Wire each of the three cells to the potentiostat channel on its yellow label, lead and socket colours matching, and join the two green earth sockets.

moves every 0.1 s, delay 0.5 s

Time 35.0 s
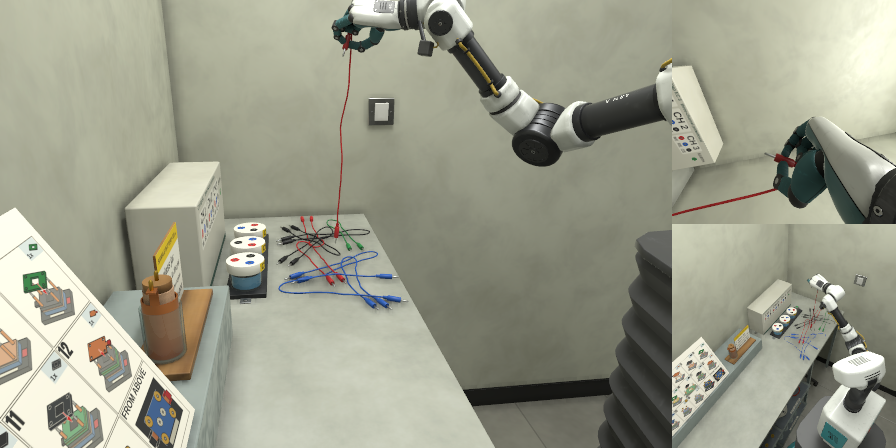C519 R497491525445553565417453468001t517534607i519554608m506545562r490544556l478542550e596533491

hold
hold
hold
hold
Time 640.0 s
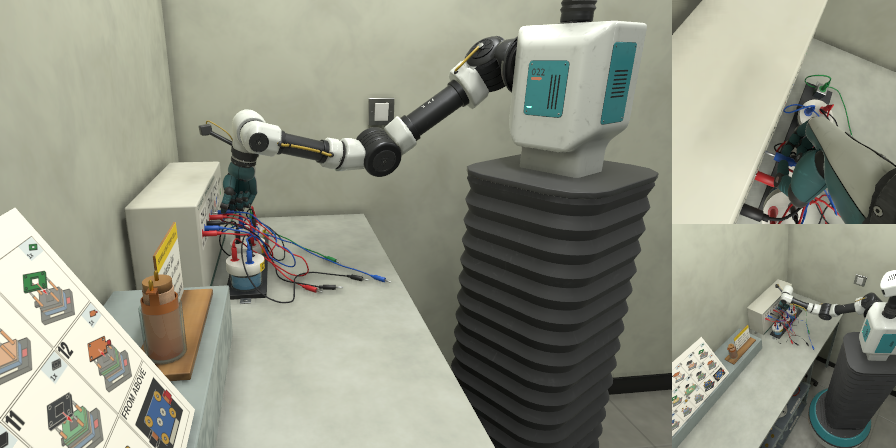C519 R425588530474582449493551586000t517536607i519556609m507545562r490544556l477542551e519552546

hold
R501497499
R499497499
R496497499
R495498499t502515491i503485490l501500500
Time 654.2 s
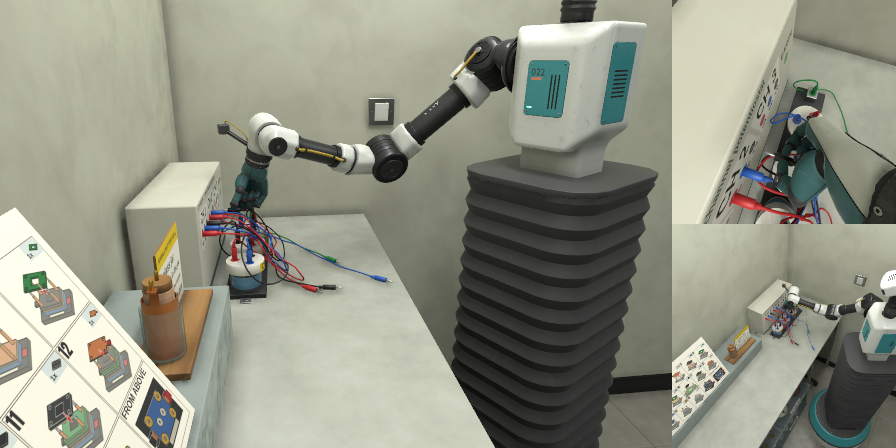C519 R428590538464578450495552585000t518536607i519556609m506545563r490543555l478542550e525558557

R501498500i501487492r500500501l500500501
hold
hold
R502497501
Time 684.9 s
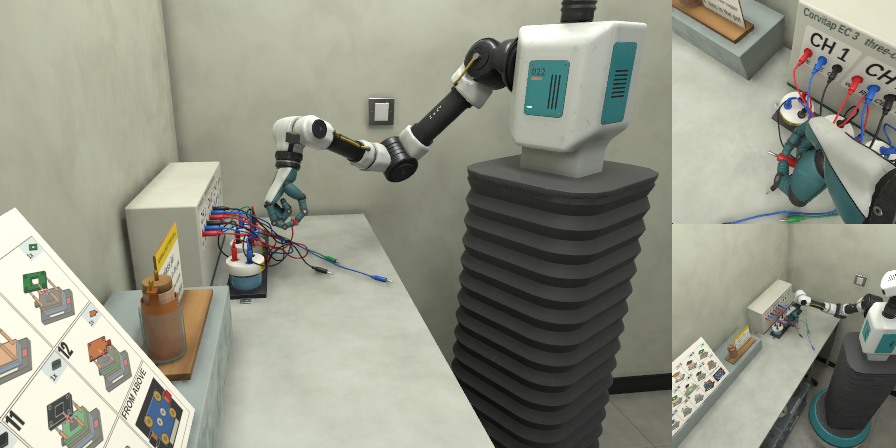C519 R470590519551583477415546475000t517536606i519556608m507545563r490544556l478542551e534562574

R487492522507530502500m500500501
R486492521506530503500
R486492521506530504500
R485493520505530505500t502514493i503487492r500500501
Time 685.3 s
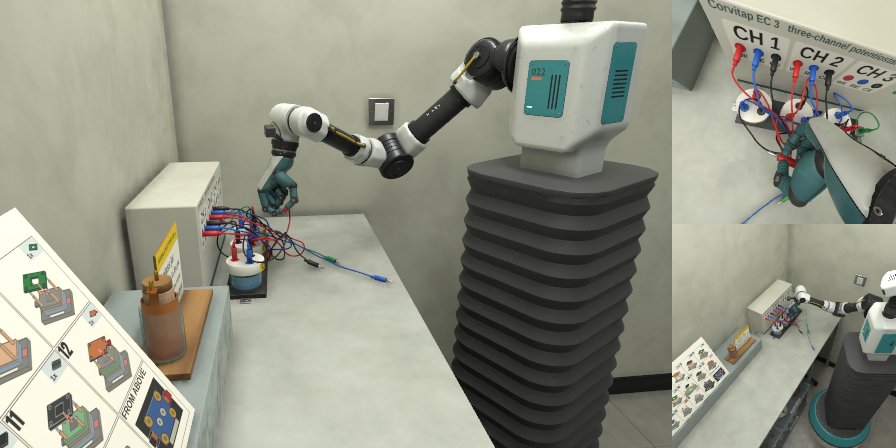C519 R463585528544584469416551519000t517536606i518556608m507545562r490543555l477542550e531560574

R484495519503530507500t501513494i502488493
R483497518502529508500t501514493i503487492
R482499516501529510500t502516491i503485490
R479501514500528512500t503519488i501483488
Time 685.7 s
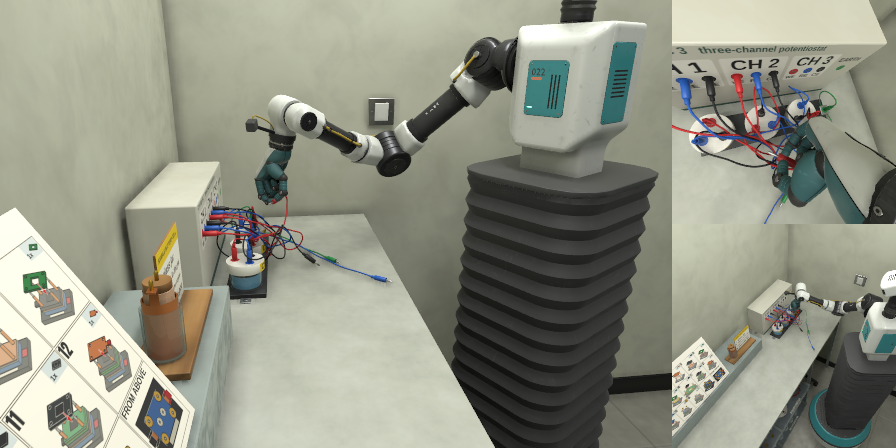C519 R456582537526589461432545557000t518536606i518556608m507545562r490543555l478542550e530558574

R475507510498525514500t503521487i504481486
R471513506497522514500t503523485i505479484
R470516501498513509500t503520487i504481486
R472516497499505504500t504522485i505479484
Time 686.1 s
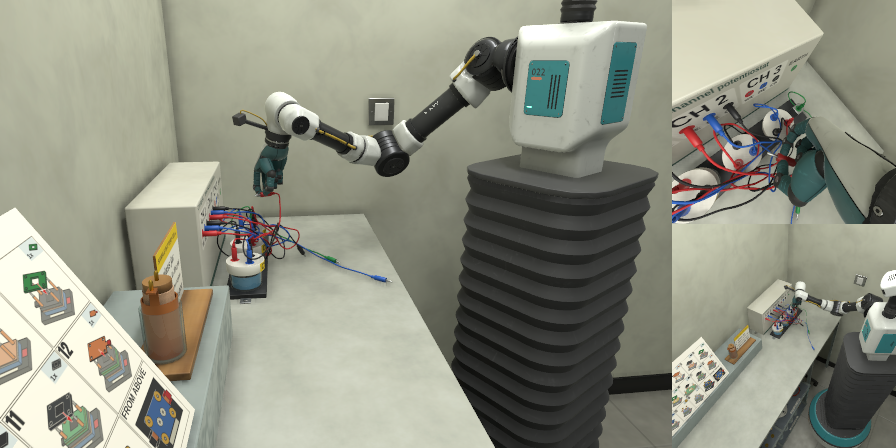C519 R448581546501592460459537583000t517536607i521556609m507545563r490543556l478542551e528558572

R481511497t504524483i506477482
R490505498
R497501499t503523484i505478483
Rt503519488i504482487m500500499r500500499
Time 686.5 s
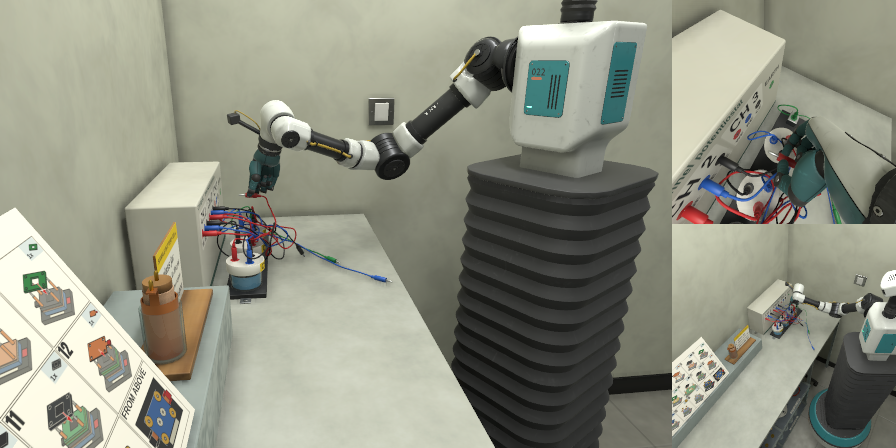C519 R434585551467587463488535593000t517536606i519556609m507545563r490543556l478542551e527559564

Rt502515491i503485490m500500498r500501498l500500499
Rt502512493i503488492m500500499
Rr499500500
Rm500500501l500500501
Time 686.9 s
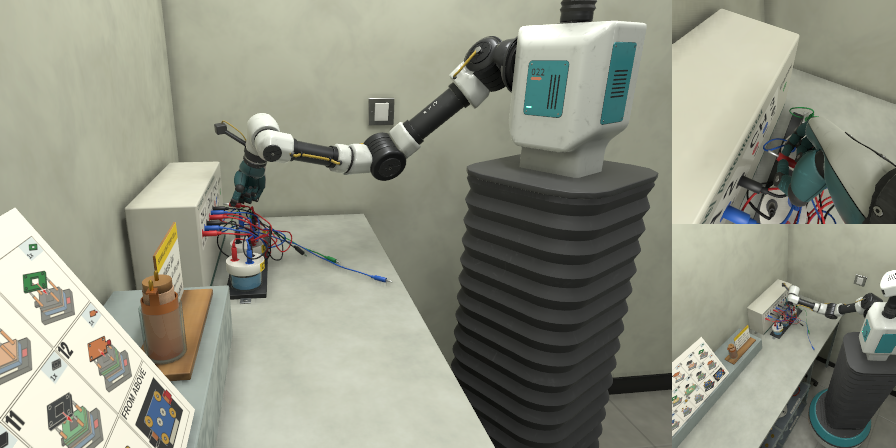C519 R426590550466587463489535593000t518536606i519556609m507545563r490543556l478542551e524557559

hold
hold
R500496500501499497500
R497495500501498494500
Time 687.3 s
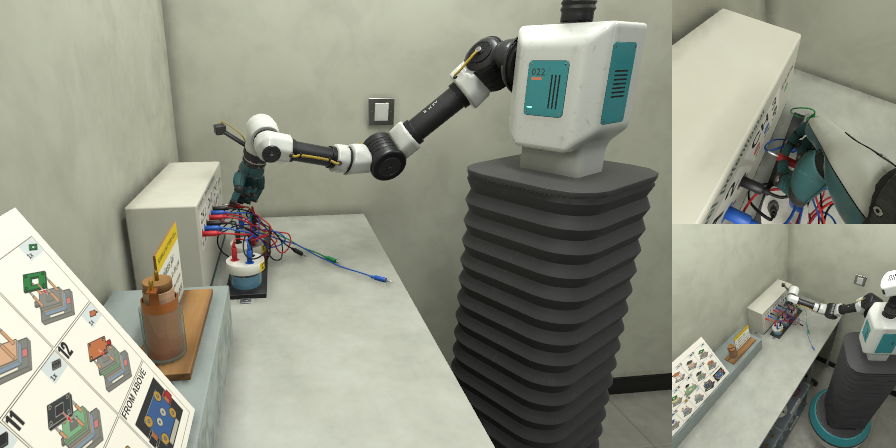C519 R426590550465586463489535593000t518536607i518556609m507545561r490544555l478542550e524557558

R496494499501497493500
R497494498501497493500
R498495499501497494500
R497495499501498496500
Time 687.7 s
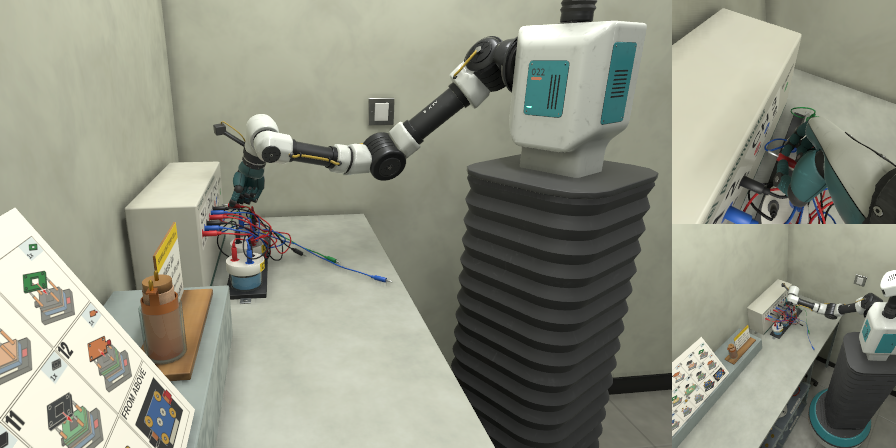C519 R426590550465586463489535593000t518536606i518556608m507545562r489544555l477542551e524557558

R497497499
R497497499
R497498499500500500500
R497498499
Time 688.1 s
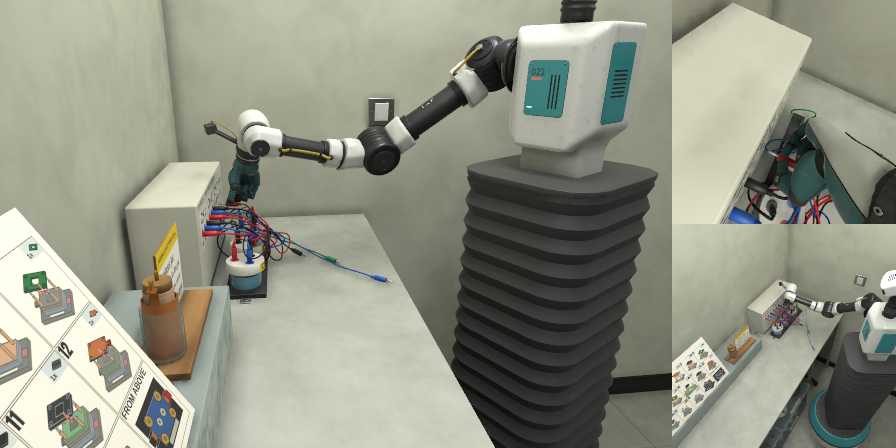C519 R424589550475590464489535593000t518536606i518556608m507545562r489544555l477543551e519552554

R498498499
R500497500
hold
Rt501514493i503487492l501499500
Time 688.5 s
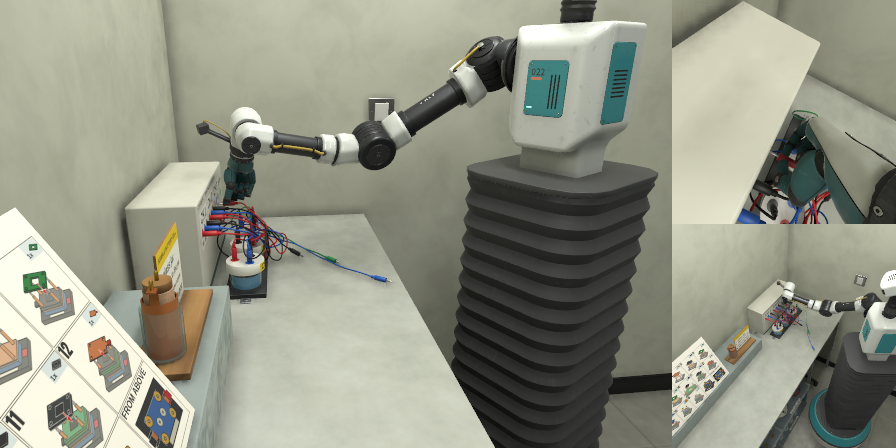C519 R423588549479591464488534593000t518536606i518556608m507545562r489544555l477543551e517549551

Rt501512493i503488492
hold
hold
R503497501
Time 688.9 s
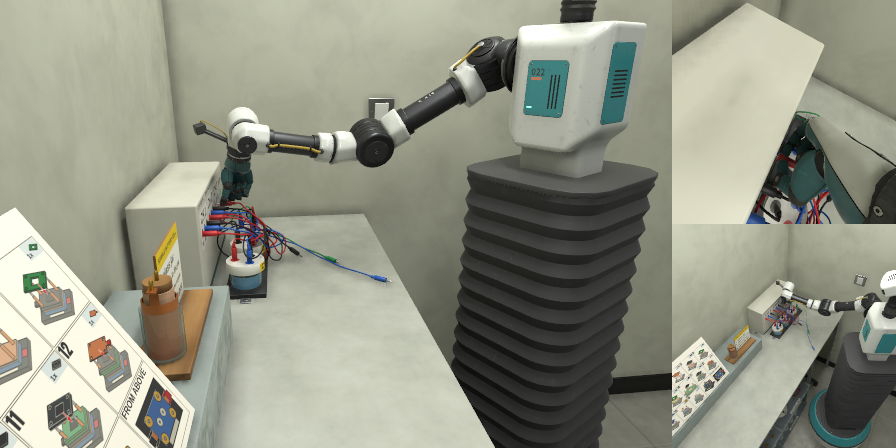C519 R421588549479591464488534593000t518536606i518556608m507545562r489544555l477543551e516547549

hold
hold
hold
hold
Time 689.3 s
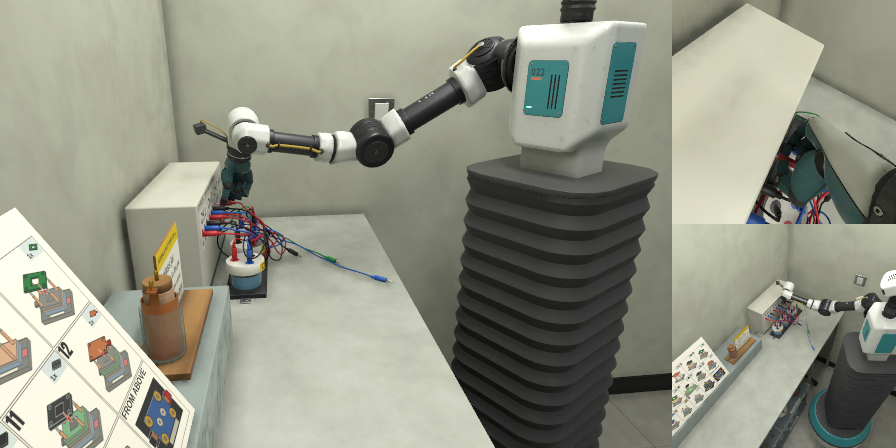C519 R421588549479591464488534593000t518536606i518556608m507545562r489543556l478542551e516547549

R500497500
R498497499
R496497499
R496498499t502514493i503487492
R495497498t503516491i504484490
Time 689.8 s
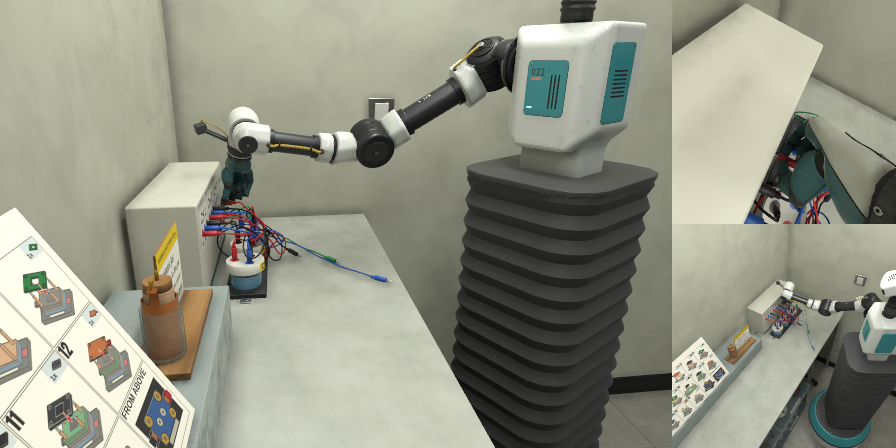C519 R422588549479591464488534593000t518536606i518556608m507545562r489543556l478542551e516547550

R495497498t503518489i504482488
R496497497t504521487i505480486
R495497497t504523485i505479484
R495496497t505525483i506477481
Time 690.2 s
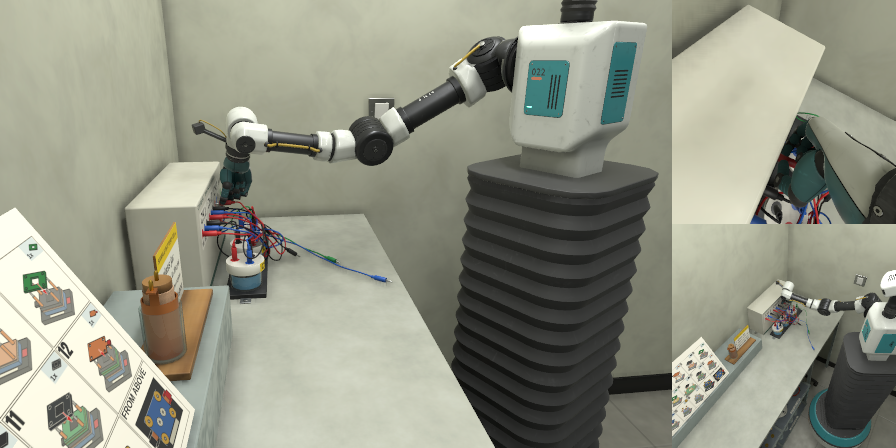C519 R420588549479591464488534593000t517536606i518556608m507545562r489543556l478542551e515546548

R494496496
R493496496
R493496496
R494495496
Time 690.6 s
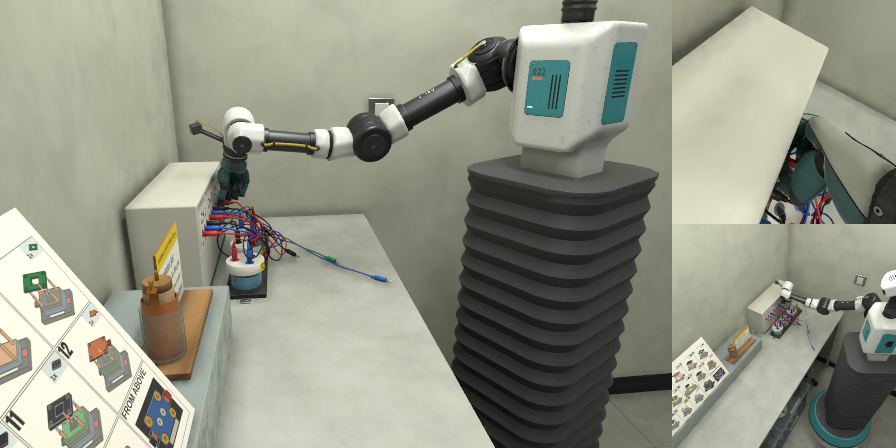C519 R419588549479591464489534593000t516536606i518556609m507545562r489543556l478542551e513542546

R493495495
R491495494
R490495494
R499500498500500500500
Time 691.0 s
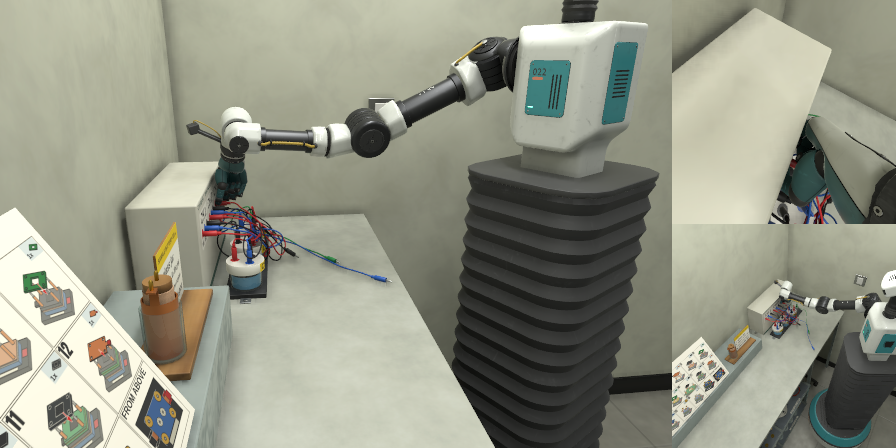C519 R418588549480591464489534593000t516537606i518556609m507545562r489543556l478542551e512540544

hold
hold
hold
hold
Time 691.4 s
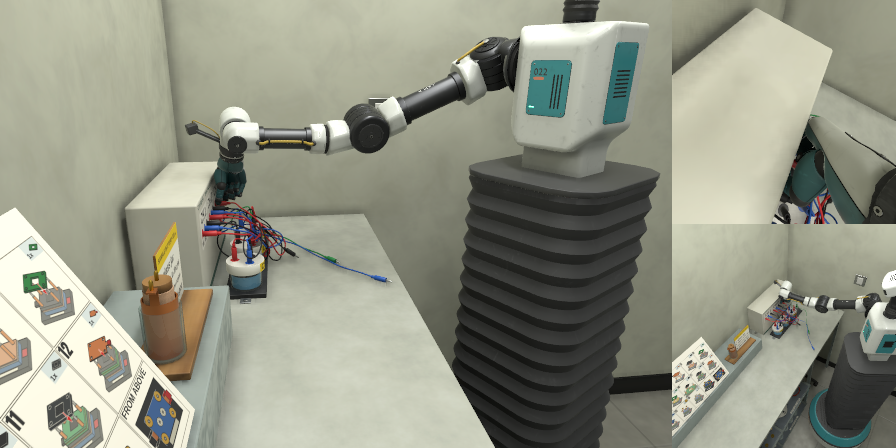C519 R417588548480591464490534593000t514537606i518556609m507545562r489543556l478542551e510537542

hold
hold
hold
hold
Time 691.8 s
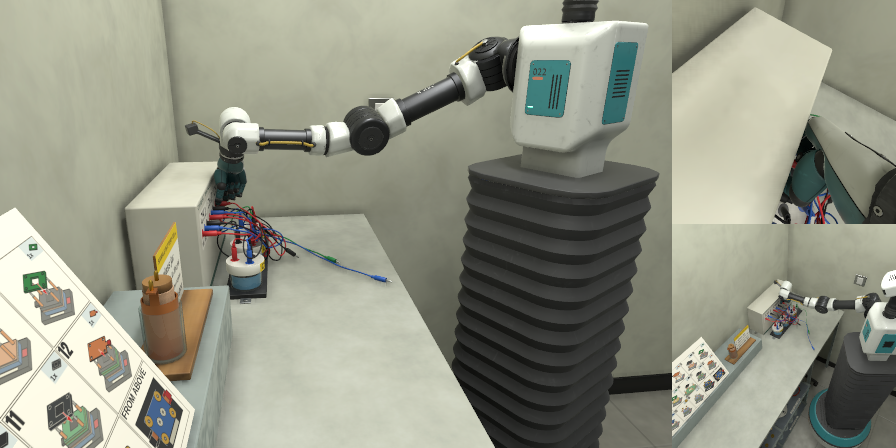C519 R417588548480591465490534593000t515537606i518556609m507545562r489543556l478542551e511539543

hold
hold
hold
hold
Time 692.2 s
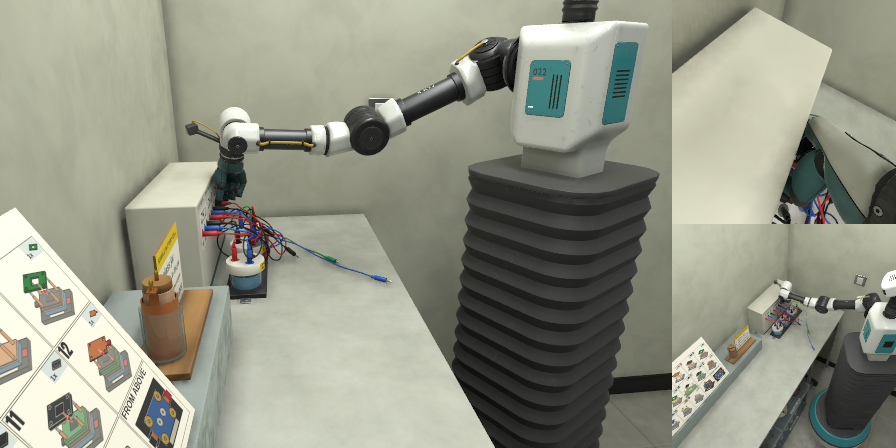C519 R417588548480591465490534593000t515537606i518556609m507545562r489543556l478542551e511539543

R500499499t503513493i503487492
R502499499t500499500i500499500
Rt500498500i500502500
R502499499t500496500i500504500
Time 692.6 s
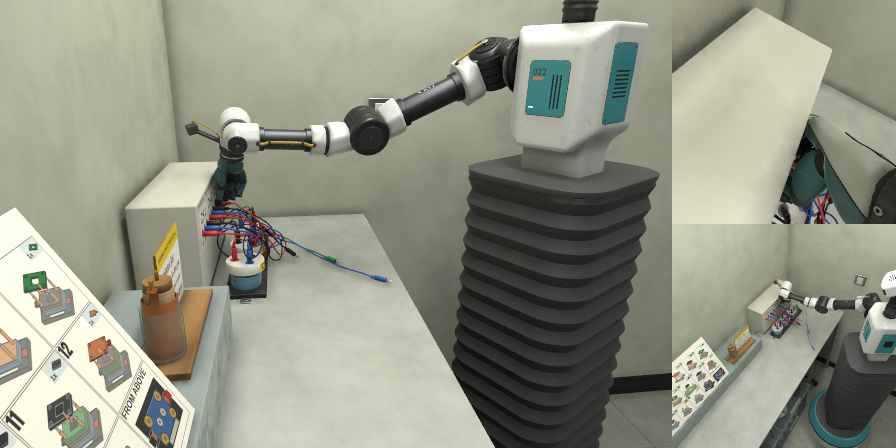C519 R417588548480591465490534593000t515537606i518556609m507545562r489543556l478542551e511539543

R503496499t501494500i499508499m500499503r500499502l500499501
R505491501t502493501i499507499m500498507r501497504l501498505
R508482504t502498500i499505499m500499508r500499505l501499504
R511475507500499500500i500501500m500499507r501497505l501498504
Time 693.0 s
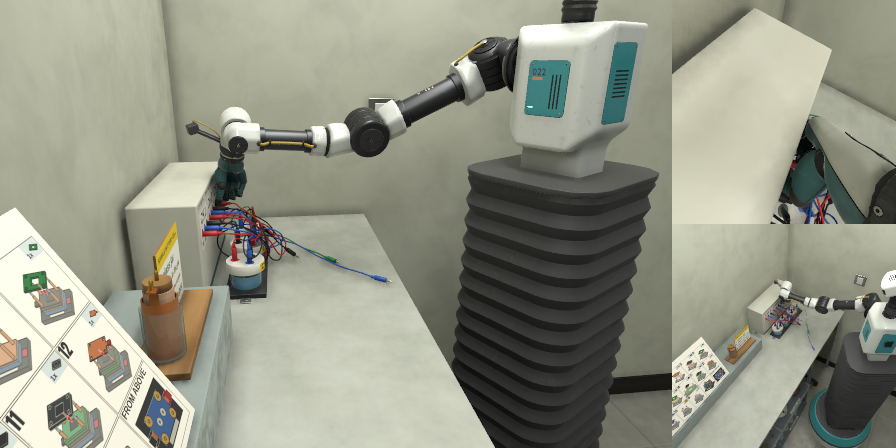C519 R417588549479591464490534593001t515535606i518557609m507545562r489543556l478542551e512540544

R515469509501494499500t501502500i500499500m500500505r500499506l501499504
R517468510501488499500t500498500i500502500l501499504
R517478507502480499500m500500502
R517489505503474499500
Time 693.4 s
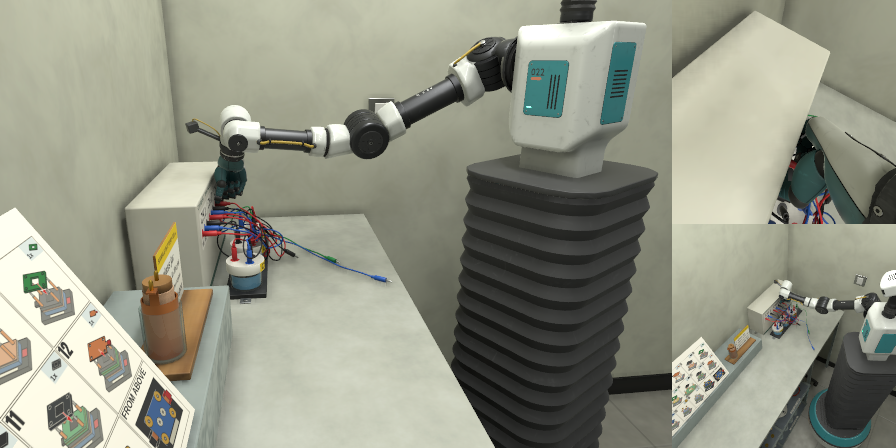C519 R418587549480591464490534593010t516528607i518564608m507544567r490541558l478540553e512541545

R517496503504472499500t500499500r500500501
R516498502505472500500
R516499501505471500500
R516500501505472501500
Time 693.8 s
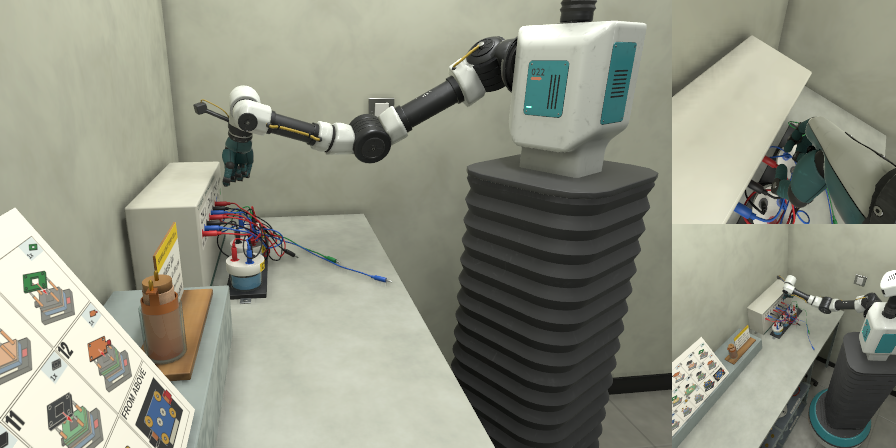C519 R423575553484592464479533592010t517529607i518566608m507543573r490540565l479539558e514545553

R516500501506473501500l500500501
R516500500507473502500
R514500500507473503500
R513500500507474503500
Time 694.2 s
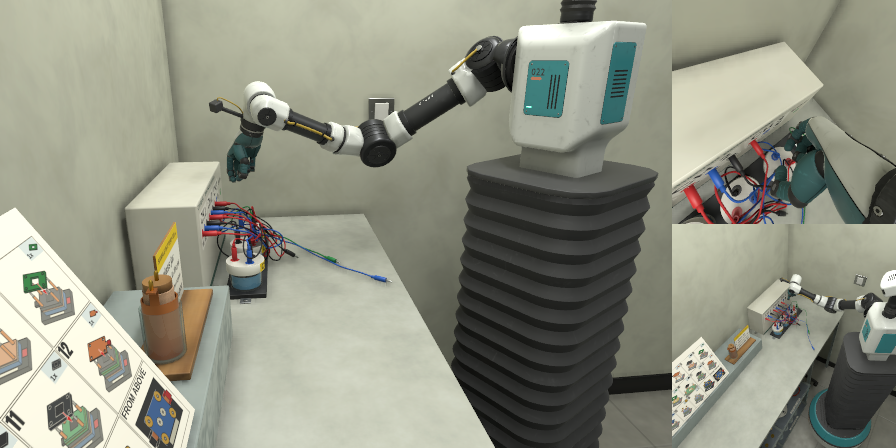C519 R431574554501595468440527575012t517527606i517567608m507543574r490540566l479539559e521551568

R509500500505479503500
R506499499503485503500
R503499499502492502500
hold
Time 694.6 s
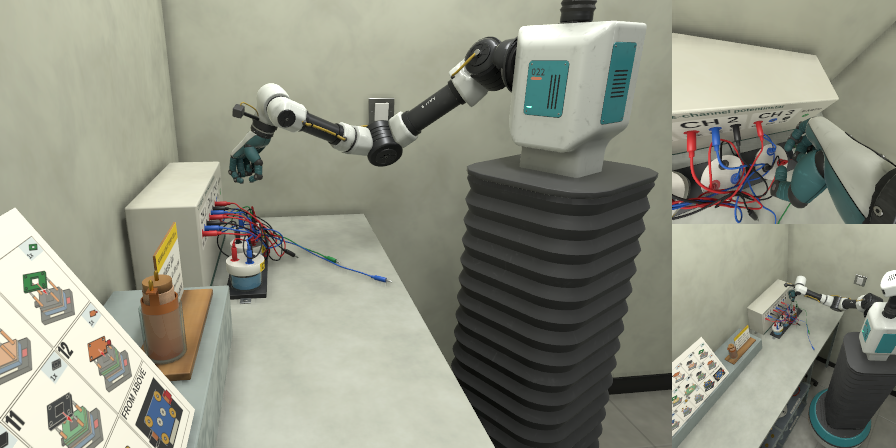C519 R437575555509597480415518549013t517527606i517567608m507543574r490540566l479539560e526552579

hold
hold
hold
hold
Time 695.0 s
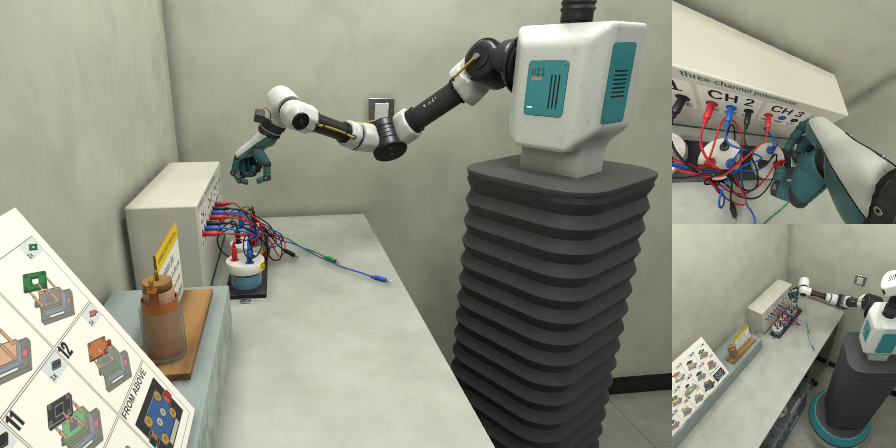C519 R440576555510599488405513529013t517527606i517567608m507543574r490540566l479539560e529551586

R500498499
hold
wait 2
B499498500
B495491500
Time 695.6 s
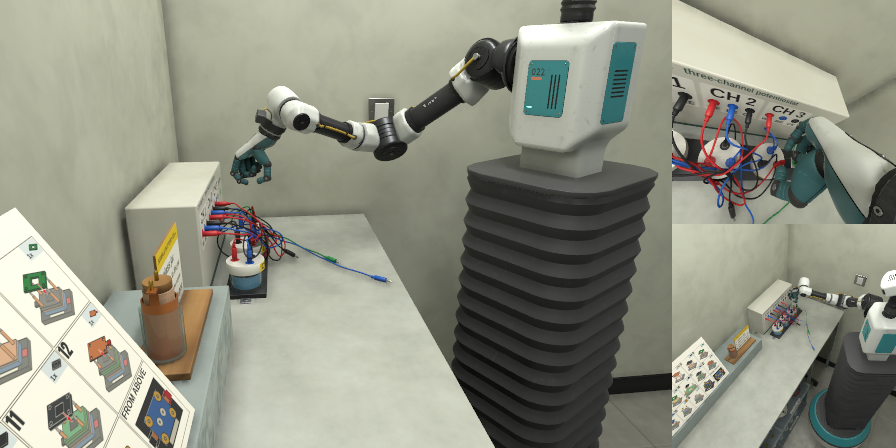C519 R440576555509599488405513528013t517527606i517567608m507543574r490540566l479539560e529551587

B491482500
B489477500
B489477500
B491481500
B496490500
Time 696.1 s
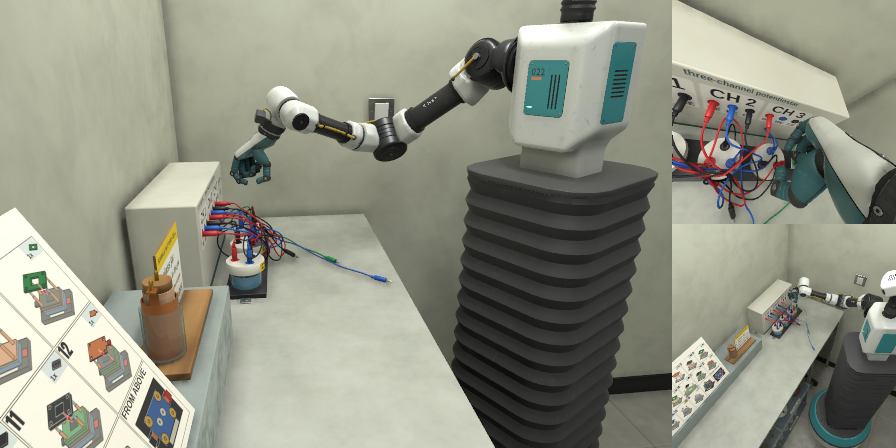C519 R440576555509599488405513528013t517527606i517567608m507543574r490540566l479539560e529551586

hold
hold
hold
hold
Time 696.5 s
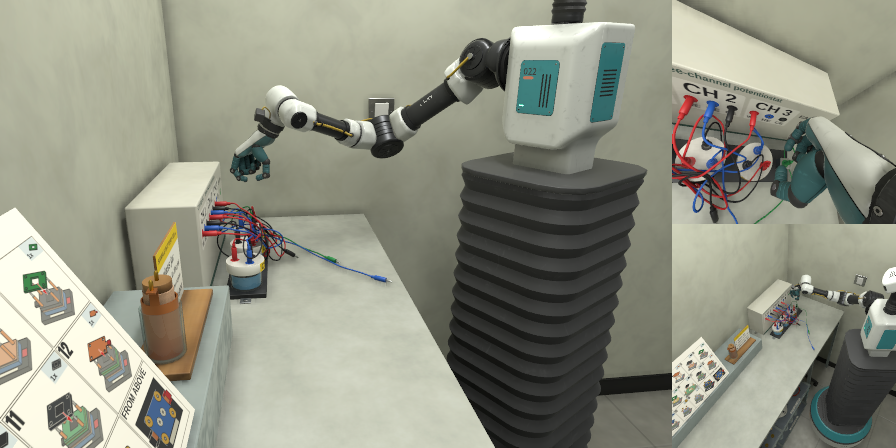C519 R438576565510599488405513528013t517527606i517567608m507543574r490540566l479539560e527551596

hold
hold
hold
hold
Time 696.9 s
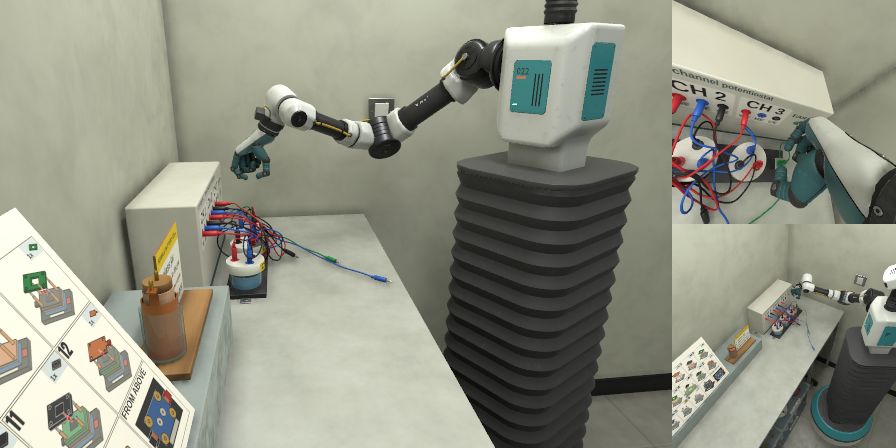C519 R438576567509599488405512528013t517527606i517567608m507543574r490540566l479539560e527551598

hold
hold
R506497497501494500500
R512497493502488500500
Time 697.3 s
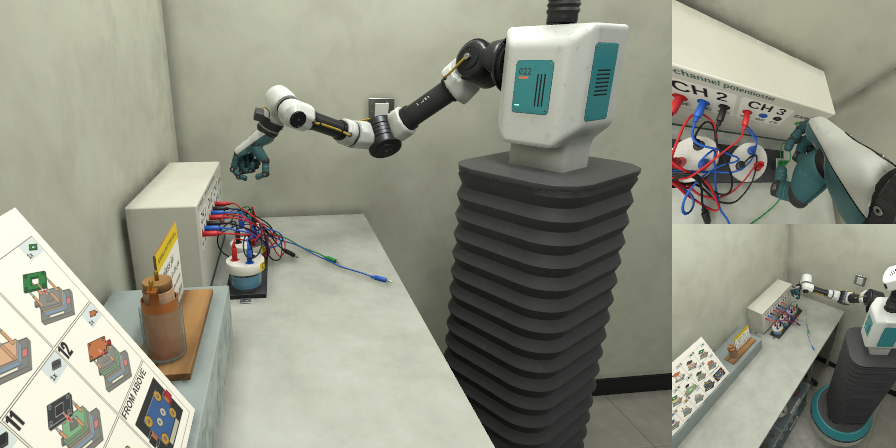C519 R437576567510599488405513528013t517527606i517567608m507543574r490540566l479539560e527551598

R523496485504480498500
R532497478504475497500
R538498473504472496500
R540501471503472495500
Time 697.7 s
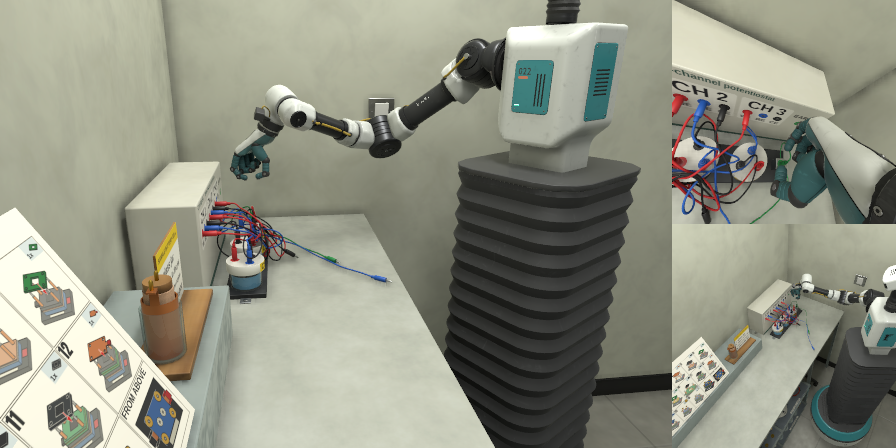C519 R437576567509599488405512528013t517527606i517567608m507543574r490540566l479539560e527551598

R542503469501472495500
R544506468500471495500
R546509469498471495500
R547511469496473495500
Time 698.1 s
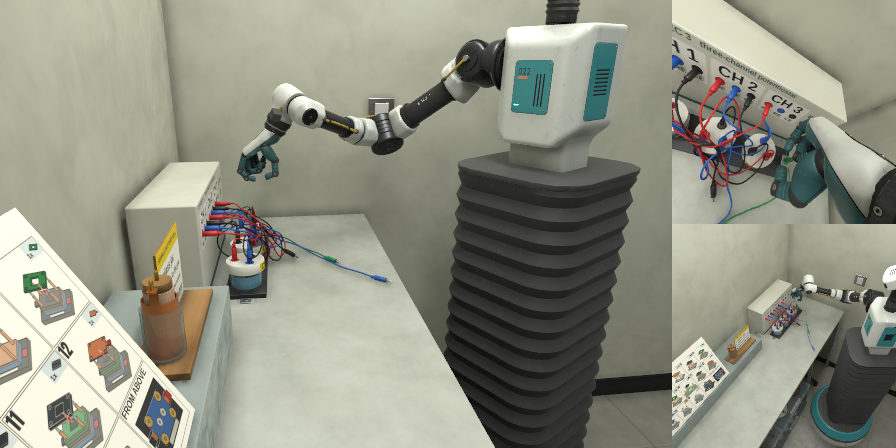C519 R446575562514599496401514503013t517527606i517567608m507543574r490540566l479539560e529549604

R548514469494474494500
R547516469492476494500
R546518470490478494500
R545520471488481493500
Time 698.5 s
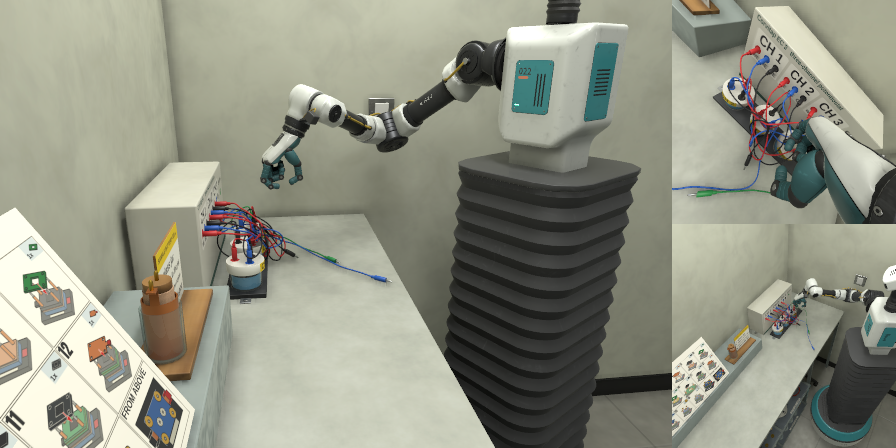C519 R463577550519598506409520464013t517527606i517567608m507543574r490540566l479539560e533549608

R544523473486485492500
R543527474485488492500
R539532477484493492500
R533538480483498492500
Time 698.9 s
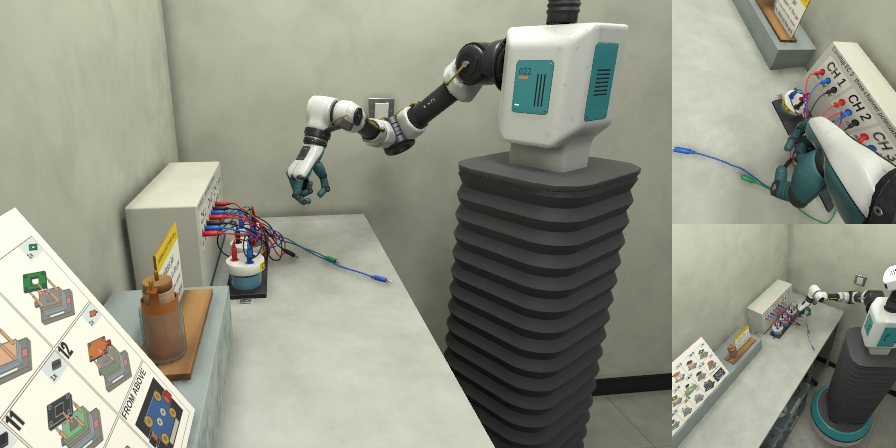C519 R483583538524597507430522432013t517527606i517567608m507543574r490540566l479539560e538552610

R523544487487502494500
R513546492491505495500
R505534496495504498500
R502520498
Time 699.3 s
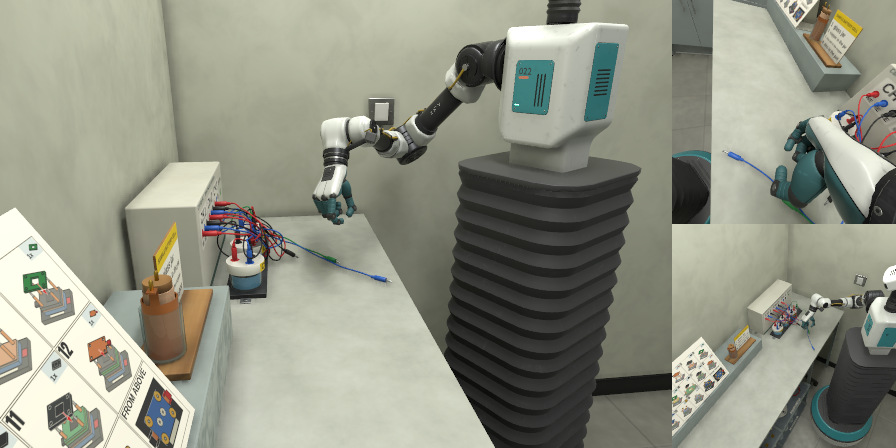C519 R501593526533594495450513414013t517527606i517567608m507543574r490540566l479539560e548560609

R500508499
hold
hold
hold
